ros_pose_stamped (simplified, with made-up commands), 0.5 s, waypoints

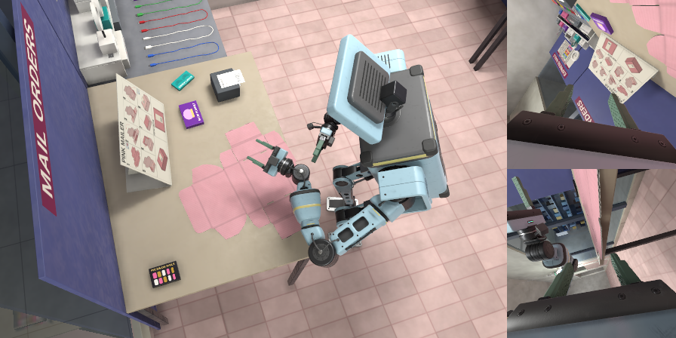R 303 -32 40, 43 89 -11, -7 -9 -99, 69. L 571 30 203, 86 -51 -3, 44 77 -47, 65. Base. Camera 600 803 1682, -2 -42 -91, -100 -2 3
right_pose: {position: {x: 0.3026, y: -0.0319, z: 0.0402}, orientation: {x: -0.726, y: 0.175, z: -0.141, w: 0.650}}
right_gripper: {position: 0.0690}
left_pose: {position: {x: 0.5711, y: 0.0297, z: 0.2030}, orientation: {x: 0.018, y: 0.719, z: -0.340, w: 0.606}}
left_gripper: {position: 0.0650}
base: {forward: 0.0000, left: 0.0000, turn_left: 0.000}

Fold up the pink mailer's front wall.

right_pose: {position: {x: 0.3065, y: -0.0455, z: 0.0296}, orientation: {x: -0.726, y: 0.211, z: -0.155, w: 0.636}}
left_pose: {position: {x: 0.5712, y: 0.0297, z: 0.2030}, orientation: {x: 0.018, y: 0.718, z: -0.340, w: 0.607}}
base: {forward: 0.0001, left: -0.0001, turn_left: 0.001}
